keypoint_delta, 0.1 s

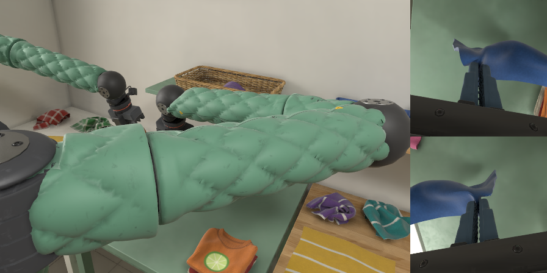R -75 498 855, 4 94 33, 87 13 -48, 5. L -225 498 942, 27 94 19, 84 -13 -52, 4. Base. Camera 1558, 1 46 89, 100 -3 0

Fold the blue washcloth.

R491503485494500499502501495 L491503484502500495495501500 B500500500
